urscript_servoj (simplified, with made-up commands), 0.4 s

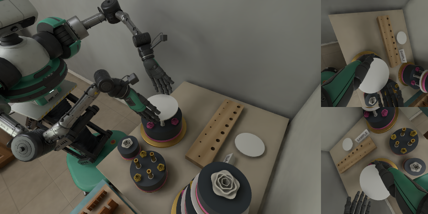R joints 64 13 -42 88 48 -85 135, 607 59 240, 22 88 -41, 35 -47 -81, 27, tips 56 104 74, 27 141 100, 4 151 105, -18 143 100, -39 121 88. L joints 118 51 -115 98 103 -44 132, 607 113 241, 27 -87 -40, -32 -48 82, 28, tips 55 -104 74, 26 -143 97, 4 -151 105, -17 -142 100, -40 -123 85. Torso joints 222. Base. Camera 852 -369 678, -32 62 -71, 93 35 -11
right: servoj([1.1124, 0.2288, -0.7344, 1.5442, 0.8361, -1.4882, 2.3577])
right: rq_move(183)
right: set_thumb([0.056, 0.104, 0.074])
right: set_index([0.027, 0.141, 0.100])
right: set_middle([0.004, 0.151, 0.105])
right: set_ring([-0.018, 0.143, 0.100])
right: set_little([-0.039, 0.121, 0.088])
left: servoj([2.0621, 0.8891, -2.0021, 1.7019, 1.7955, -0.7664, 2.3014])
left: rq_move(181)
left: set_thumb([0.055, -0.104, 0.074])
left: set_index([0.026, -0.143, 0.097])
left: set_middle([0.004, -0.151, 0.105])
left: set_ring([-0.017, -0.142, 0.100])
left: set_little([-0.040, -0.123, 0.085])
set_torso([0.222])
set_base([0.000, 0.000, 0.0000])

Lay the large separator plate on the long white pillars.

right: servoj([1.0751, 0.2655, -0.6965, 1.5829, 0.8729, -1.4670, 2.3340])
right: rq_move(188)
right: set_index([0.026, 0.143, 0.097])
right: set_middle([0.003, 0.147, 0.109])
right: set_ring([-0.017, 0.130, 0.111])
right: set_little([-0.040, 0.123, 0.085])
left: servoj([2.0333, 0.9456, -1.9758, 1.7109, 1.8398, -0.7532, 2.2304])
left: rq_move(189)
left: set_thumb([0.055, -0.104, 0.075])
left: set_middle([0.001, -0.145, 0.110])
left: set_ring([-0.017, -0.132, 0.109])
set_base([0.000, 0.000, -0.0001])
